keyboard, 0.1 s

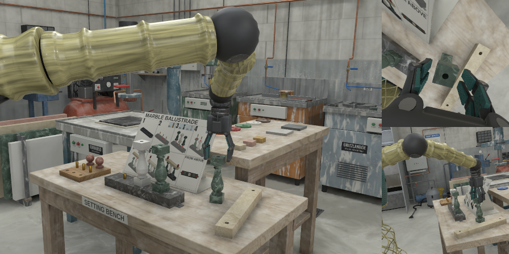R 102 336 1234, -1 100 -1, 96 1 -28, 69. Base. Camera 1271, 0 19 98, 100 -1 0

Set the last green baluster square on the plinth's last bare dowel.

> f5
